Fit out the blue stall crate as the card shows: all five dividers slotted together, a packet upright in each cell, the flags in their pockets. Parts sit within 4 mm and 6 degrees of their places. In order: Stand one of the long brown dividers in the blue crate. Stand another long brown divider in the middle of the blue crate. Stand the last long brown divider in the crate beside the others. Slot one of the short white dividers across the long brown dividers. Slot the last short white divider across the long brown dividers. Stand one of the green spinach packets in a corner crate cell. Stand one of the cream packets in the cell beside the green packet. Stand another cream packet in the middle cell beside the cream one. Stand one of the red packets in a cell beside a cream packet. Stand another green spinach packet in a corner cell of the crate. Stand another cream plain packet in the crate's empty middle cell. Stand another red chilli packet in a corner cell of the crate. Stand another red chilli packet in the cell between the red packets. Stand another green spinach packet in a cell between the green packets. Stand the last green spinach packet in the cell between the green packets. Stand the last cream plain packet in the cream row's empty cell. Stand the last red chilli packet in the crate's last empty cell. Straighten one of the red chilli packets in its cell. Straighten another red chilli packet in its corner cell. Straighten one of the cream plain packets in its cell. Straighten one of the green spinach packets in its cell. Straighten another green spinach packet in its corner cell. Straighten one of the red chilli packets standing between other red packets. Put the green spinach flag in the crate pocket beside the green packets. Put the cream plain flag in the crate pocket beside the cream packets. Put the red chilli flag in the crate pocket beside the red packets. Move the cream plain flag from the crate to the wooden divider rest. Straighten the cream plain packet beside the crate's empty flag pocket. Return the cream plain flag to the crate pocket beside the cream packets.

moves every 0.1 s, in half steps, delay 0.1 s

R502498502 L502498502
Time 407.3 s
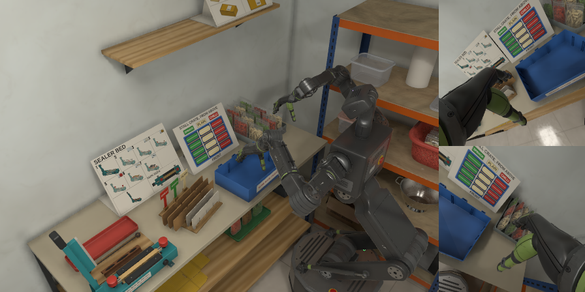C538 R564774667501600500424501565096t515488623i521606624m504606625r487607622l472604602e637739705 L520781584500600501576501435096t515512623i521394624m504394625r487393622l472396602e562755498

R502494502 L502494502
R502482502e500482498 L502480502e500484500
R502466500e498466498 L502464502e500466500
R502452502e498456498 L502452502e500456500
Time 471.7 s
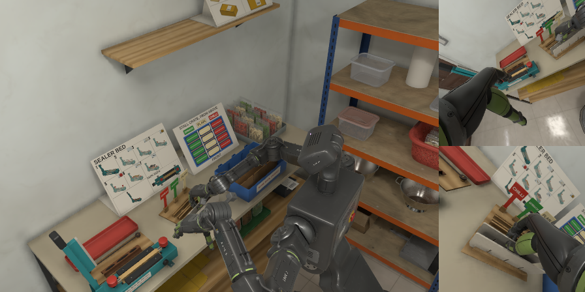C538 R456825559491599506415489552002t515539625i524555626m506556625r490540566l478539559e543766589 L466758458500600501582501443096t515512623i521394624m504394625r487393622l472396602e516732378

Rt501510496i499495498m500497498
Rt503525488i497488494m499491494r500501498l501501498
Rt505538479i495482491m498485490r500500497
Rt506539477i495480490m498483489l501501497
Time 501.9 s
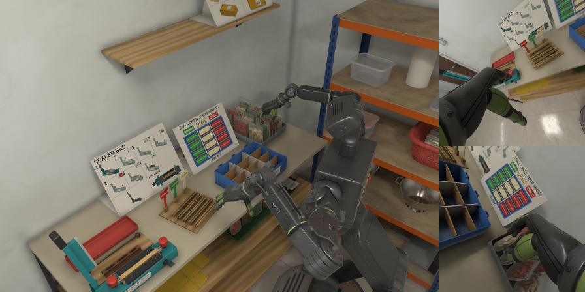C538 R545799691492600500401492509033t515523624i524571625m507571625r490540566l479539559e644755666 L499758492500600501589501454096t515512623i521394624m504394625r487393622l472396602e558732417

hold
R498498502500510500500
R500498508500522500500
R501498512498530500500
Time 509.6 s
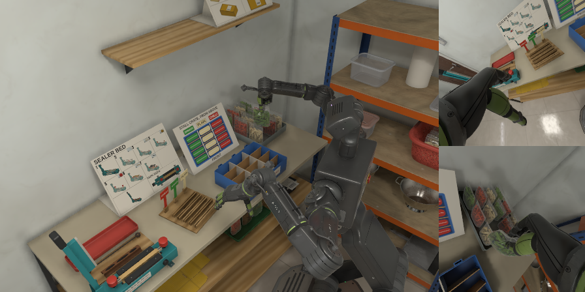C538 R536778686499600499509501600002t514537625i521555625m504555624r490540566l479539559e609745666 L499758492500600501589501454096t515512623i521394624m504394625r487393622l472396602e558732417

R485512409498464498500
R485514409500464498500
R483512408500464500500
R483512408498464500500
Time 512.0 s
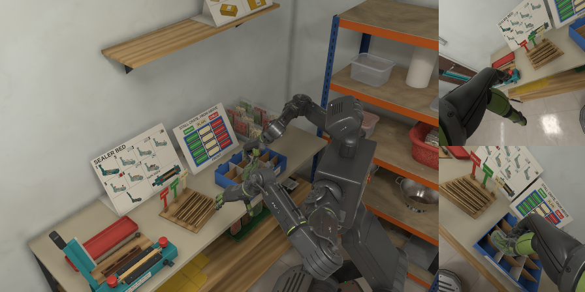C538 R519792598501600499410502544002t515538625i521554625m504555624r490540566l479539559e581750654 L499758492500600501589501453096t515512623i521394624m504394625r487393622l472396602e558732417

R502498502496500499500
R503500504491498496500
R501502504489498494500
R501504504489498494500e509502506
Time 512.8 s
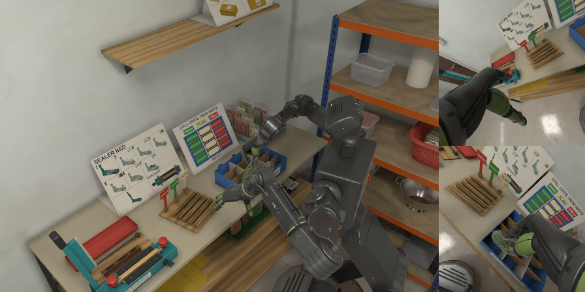C538 R519793598508599486409513540002t515538625i521554625m504555624r490540566l479539559e584752656 L499758492500600501589501453096t515512623i521394624m504394625r487393622l472396602e558732417

R502502502
R502500502498500498500
hold
hold
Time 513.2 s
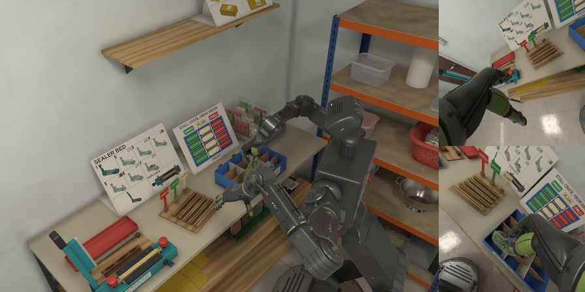C538 R519794598511598482409517539002t515538625i521554625m504555624r490540566l479539559e585753657 L499758492500600501589501454096t515512623i521394624m504394625r487393622l472396602e558732417

hold
hold
hold
R503498504
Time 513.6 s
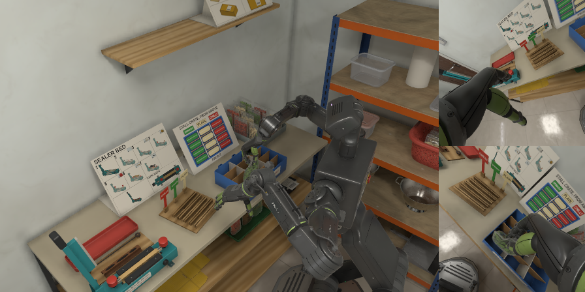C538 R519794598511598482409517539002t515538625i521554625m504555624r490540566l479539559e585753657 L499758492500600501589501454096t515512623i521394624m504394625r487393622l472396602e558732417

hold
hold
hold
hold
hold
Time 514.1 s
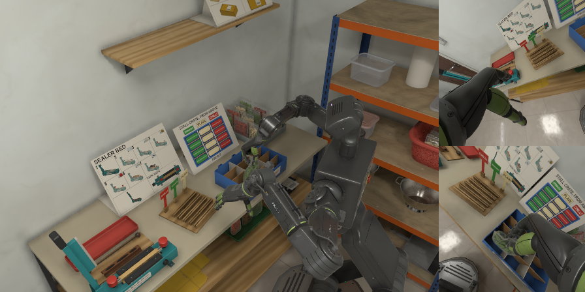C538 R519794598511598482409517539002t515538625i521554625m504555624r490540566l479539559e585753657 L499758492500600501589501454096t515512623i521394624m504394625r487393622l472396602e558732417

R505500495498504500500
R506502491498506498500
R505508493498504498500
R504514497498502498500
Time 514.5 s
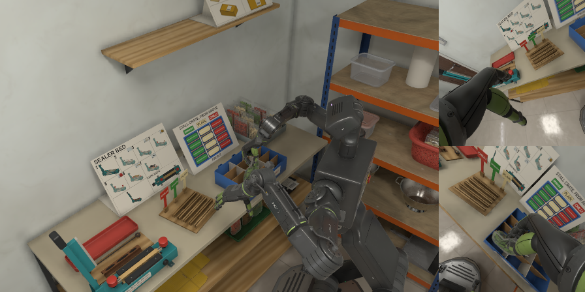C538 R520795597511598481410518541002t515538625i521554625m504555624r490540566l479539559e585753656 L499758492500600501589501454096t515512623i521394624m504394625r487393622l472396602e558732417

R502518502498502498500
R503518504496500499500
R501524504495500497500
R501532504495500495500
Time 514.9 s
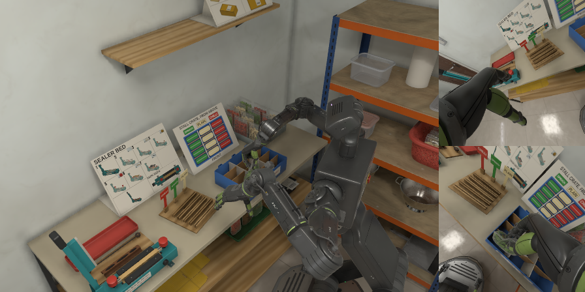C538 R520799597512597478411520541002t515538625i521554625m504555624r490540566l479539559e585756657 L499758492500600501589501454096t515512623i521394624m504394625r487393622l472396602e558732417

R499542506491500494500
R500552510486500493500
R502558510488500492500
R501560506493500495500e509526502
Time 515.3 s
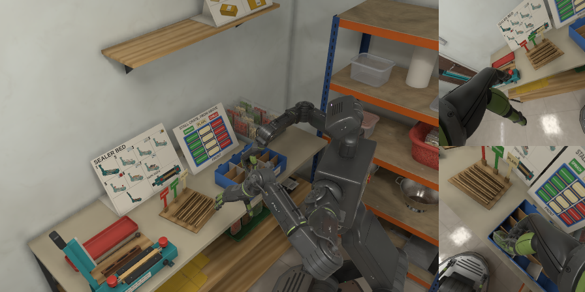C538 R520809598517594471412528539002t515538625i521554625m504555624r490540566l479539559e587762657 L499758492500600501589501454096t515512623i521394624m504394625r487393622l472396602e558732417

R502550502496500499500
R502534502
R502516502
hold
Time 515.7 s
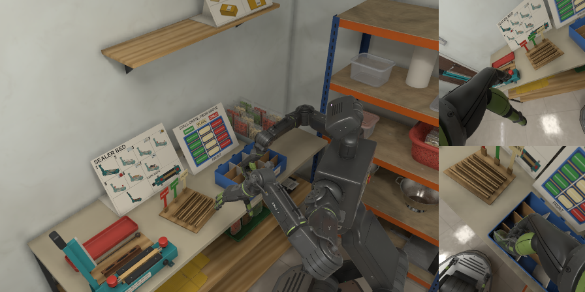C538 R520819598519593468413531538001t515538625i521554625m504554624r490540566l479539559e588767657 L499758492500600501589501454096t515512623i521394624m504394625r487393622l472396602e558732417

hold
hold
hold
hold
hold
hold
hold
R502500502
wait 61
Rt500494500i503508501m502507502
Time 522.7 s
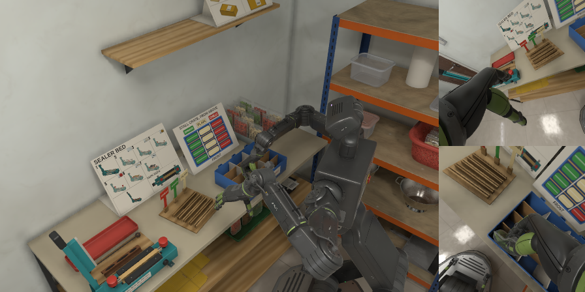C538 R520819598519593468413531538001t515538625i521554625m504554624r490540566l479539559e589767657 L499758492500600501589501454096t515512623i521394624m504394625r487393622l472396602e558732417

Rt500482499i504520500m503520501
R502498502t500480498i504520500m505522501
R502492502t500489499i501510500m504517499
R502468500t500498500i499501500m501503500
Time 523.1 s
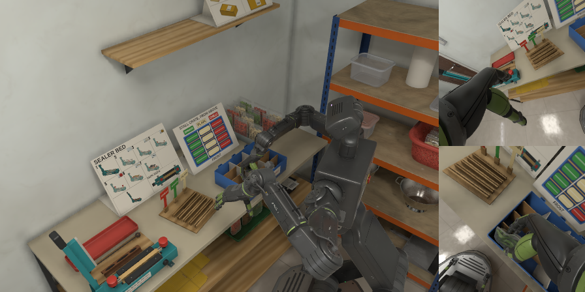C538 R520819598519593468413531538036t515521624i525573625m507572625r490540566l479539559e589767657 L499758492500600501589501454096t515512623i521394624m504394625r487393622l472396602e558732417

R501440504500502500500t500502501m499498501
R503422516502506500500m498495501
R507418531504514499500
R510446555506524499500t500501500m499498500
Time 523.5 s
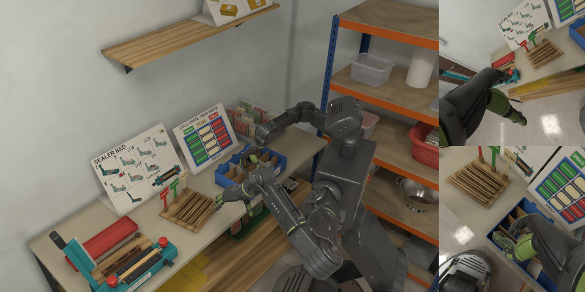C538 R520806600518593469414530542035t515522624i523572625m507572626r490540566l479539559e588762658 L499758492500600501589501454096t515512623i521394624m504394625r487393622l472396602e558732417

R512480575508530498500e532480518
R511496583508534498500e537486519
R511498583508534498500e532492514
R513500581509534496500e527492513
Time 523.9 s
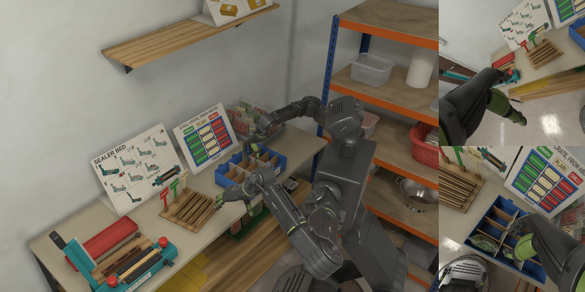C538 R522802616512595470427528562034t515522624i523572625m506571625r490540566l479539559e595757662 L499758492500600501589501453096t515512623i521394624m504394625r487393622l472396602e558732417

R511498580509536496500
R511496581508536498500
R511496581508534498500
R513498581510534498500
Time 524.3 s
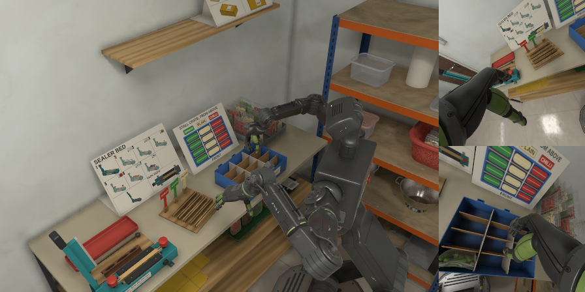C538 R524802634506596474447525581034t515522624i523572625m506571625r490540566l479539559e601756664 L499758492500600501589501454096t515512623i521394624m504394625r487393622l472396602e558733418

R513498581510534498500
R511498581510534498500
R511498580510534498500e505490503
R511496580510536498500
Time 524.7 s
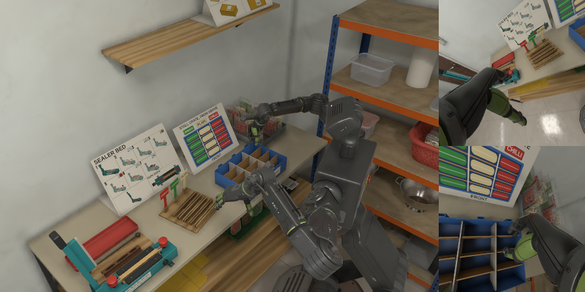C538 R526802653502598479471520593034t515522624i523572625m506571625r490540566l479539559e604756665 L499758492500600501589501453096t515512623i521394624m504394625r487393622l472396602e558733418

R511496580510536498500
R511500580509534496500
R511498580510534498500
R511496580510534498500
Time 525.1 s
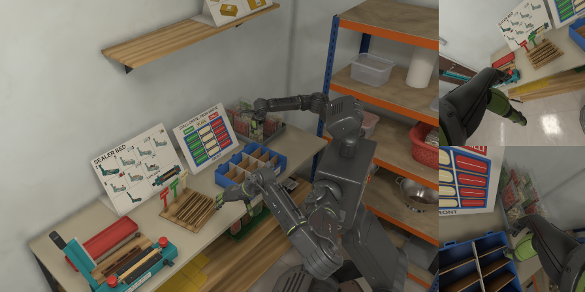C538 R528802671500599486497514599034t515522624i523572625m506571625r490540566l479539559e605755665 L499758492500600501589501454096t515512623i521394624m504394625r487393622l472396602e558732417

R511496580510534498500
R511496580510534498500
R510496578510534498500e482492492
R509498572508532498500
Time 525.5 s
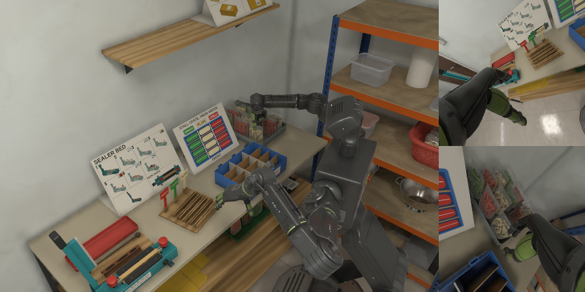C538 R530801689499600492523508597034t515522624i523572625m506571625r490540566l479539559e602755664 L499758492500600501589501454096t515512623i521394624m504394625r487393622l472396602e558732417

R508498566508530498500
R509502553508524498500
R506502540506518501500
R505500522504510501500
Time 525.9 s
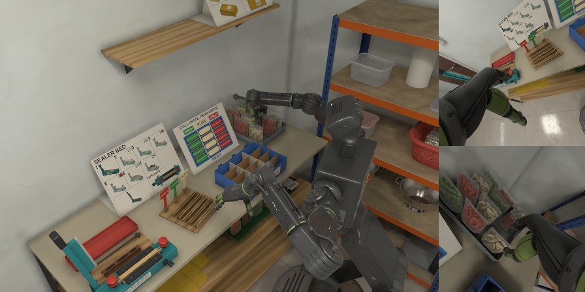C538 R531802702499600498543503590034t515523624i523572625m506571625r490540566l479539559e596754662 L499758492500600501589501454096t515512623i521394624m504394625r487393622l472396602e558732417

R503498505
hold
hold
hold
hold
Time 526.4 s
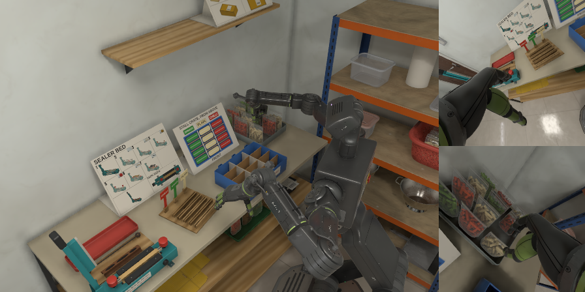C538 R531802704499600499545502589034t515522624i523572625m506571625r490540566l479539559e595754662 L499758492500600501589501454096t515512623i521394624m504394625r487393622l472396602e558732417

hold
R500498498
hold
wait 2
R500520500500498500500
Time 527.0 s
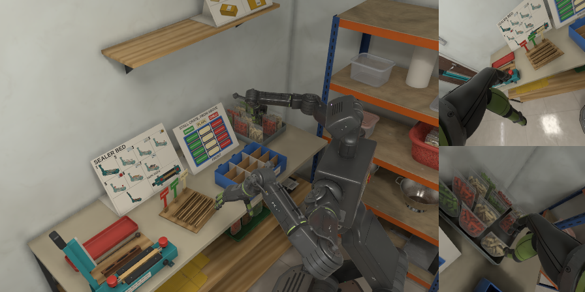C538 R531802704499600499545502589034t515522624i523572625m506571625r490540566l479539559e595754662 L499758492500600501589501454096t515512623i521394624m504394625r487393622l472396602e558732417

R498542498500496500500
R498554498500496500500
R500556500
R502550500
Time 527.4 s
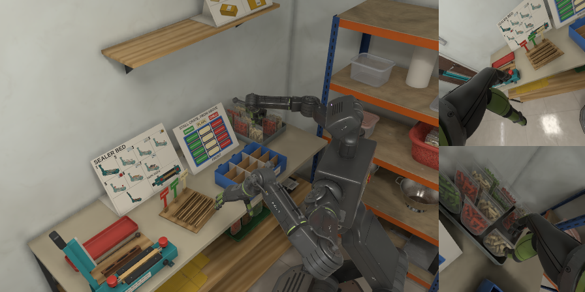C538 R530810704499600499543502590034t515522624i523572625m506571625r490540566l479539559e594758661 L499758492500600501589501454096t515512623i521394624m504394625r487393622l472396602e558732417

R504538499e496512499
R502518500
hold
R502498498
